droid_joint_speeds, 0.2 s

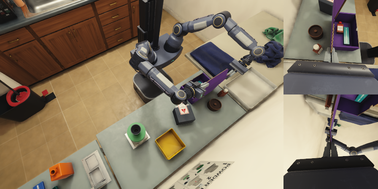R joints 26 47 38 62 33 73 64, 606 -108 264, 9 98 -19, -94 2 -35, 2. L joints -2 50 -13 49 31 85 -102, 626 148 151, 0 -66 -75, -100 1 -1, 2. Torso joints 437. Base. Camera 734 -655 956, -38 24 -89, 56 83 -1

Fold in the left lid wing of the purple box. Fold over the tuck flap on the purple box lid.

[0.49, -0.14, 0.43, 0.74, 0.11, -0.60, -1.76, 0.96, 0.00, 0.00, 0.00, -0.01, 0.00, 0.00, 0.00, 1.00, 0.000, 0.000, 0.000, 0.00]
